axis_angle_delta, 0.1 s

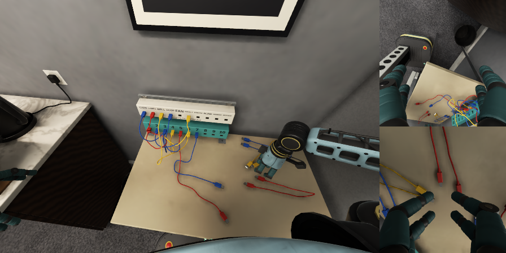R 313 -347 891, 0 1 -100, -76 65 1, 27, tips 19 -22 131, 19 21 131, -19 21 132, -19 -21 131. L 303 439 1021, 5 -26 -96, 99 16 0, 112, tips 19 66 131, 19 -66 131, -19 -66 131, -19 66 131. Base. Camera 127 -13 1447, 63 -11 -77, -17 -99 0

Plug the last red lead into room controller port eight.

right position: -2.3 -4.7 -3.2; rotation: -0.13 0.03 0.99 7.8; gripper: 2.7; index: 0.0 0.0 0.0; middle: 0.0 0.0 0.0; ring: 0.0 0.0 0.0
left position: 0.0 0.0 0.0; index: 0.0 0.0 0.0; middle: 0.0 0.0 0.0; ring: 0.0 0.0 0.0
base: 0.0 0.0 0.0
